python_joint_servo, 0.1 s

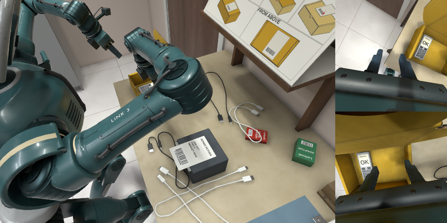R joints 112 14 -104 104 95 -77 93, 431 5 93, 25 -1 -97, -8 -100 -1, 62. L joints 125 68 -106 139 87 -84 74, 373 240 140, 42 2 -90, 6 -100 0, 40. Torso joints 266. Base. Camera 160 -525 624, 32 58 -75, 83 -56 -8
right.servo_j([1.962, 0.245, -1.814, 1.810, 1.657, -1.344, 1.616])
right.gripper.move(0.062)
left.servo_j([2.190, 1.187, -1.856, 2.430, 1.518, -1.465, 1.289])
left.gripper.move(0.040)
torso.move(0.266)
base.move(0.000, 0.000, 0.000)

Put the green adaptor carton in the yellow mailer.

right.servo_j([1.986, 0.422, -1.848, 1.947, 1.624, -1.319, 1.534])
right.gripper.move(0.067)
left.servo_j([2.195, 1.186, -1.853, 2.427, 1.525, -1.470, 1.288])
torso.move(0.263)
